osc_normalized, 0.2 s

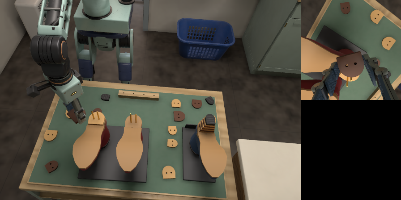R 653 53 267, 0 -1 -100, -65 -76 0, 54. Base. Camera 1050 302 932, -58 0 -82, -6 100 5

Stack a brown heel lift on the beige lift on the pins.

[0.017, 0.155, 0.061, 0.000, 0.000, 0.523, 0.37, 0.000, 0.000, 0.000]
